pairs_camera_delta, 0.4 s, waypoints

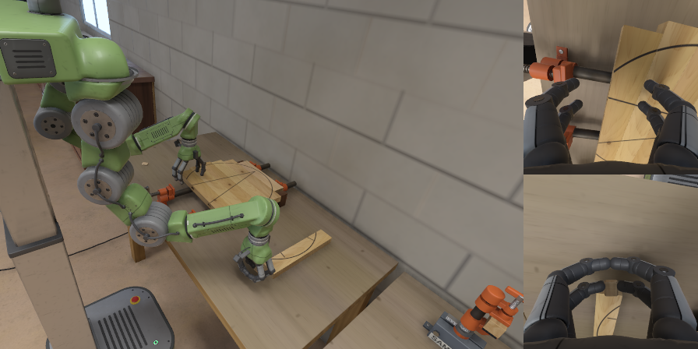R -28 315 917, -12 85 51, -75 -42 52, 0, tips 18 -7 131, 18 6 131, -18 16 131, -18 -16 131. L -311 4 1248, -12 85 52, 65 -33 69, 93, tips 18 56 147, 18 -53 147, -18 -52 147, -18 52 147. Base. Camera 807, 13 -85 -52

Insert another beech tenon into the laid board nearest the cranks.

R: position x=-53 y=-64 z=+65 rotation rx=+0.1 ry=+1.6 rz=+1.2 thumb thumb_x=+0 thumb_y=+0 thumb_z=-3 index index_x=+0 index_y=-4 index_z=-3 middle middle_x=+0 middle_y=-5 middle_z=-3 ring ring_x=+0 ring_y=+5 ring_z=-3 | L: position x=-79 y=-29 z=+54 rotation rx=+1.5 ry=-8.8 rz=-4.7 grip=-30 thumb thumb_x=+0 thumb_y=-12 thumb_z=-1 index index_x=+0 index_y=+20 index_z=-14 middle middle_x=+0 middle_y=+21 middle_z=-15 ring ring_x=+0 ring_y=-21 ring_z=-15 | base forward=+0 left=+0 turn_left=+0.0
